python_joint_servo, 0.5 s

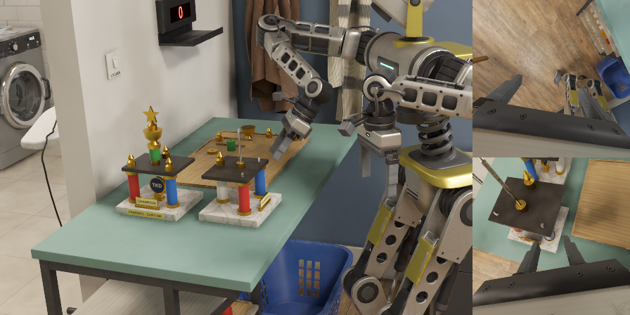R joints 104 31 -122 138 -133 84 125, 381 -130 148, 59 -11 -80, -18 -98 0, 46. L joints 121 88 -111 128 97 -98 40, 308 351 229, 0 0 -100, 0 -100 0, 110. Torso joints 415. Base. Camera 937 1616 793, -23 -91 -34, -96 26 -5
right.servo_j([1.808, 0.546, -2.125, 2.400, -2.324, 1.467, 2.176])
right.gripper.move(0.046)
left.servo_j([2.120, 1.543, -1.938, 2.236, 1.697, -1.704, 0.700])
left.gripper.move(0.110)
torso.move(0.415)
base.move(0.000, 0.000, 0.000)

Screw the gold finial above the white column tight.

right.servo_j([1.998, 0.725, -2.040, 2.108, -1.707, 1.186, 1.360])
left.servo_j([2.124, 1.541, -1.934, 2.234, 1.703, -1.710, 0.700])
torso.move(0.413)
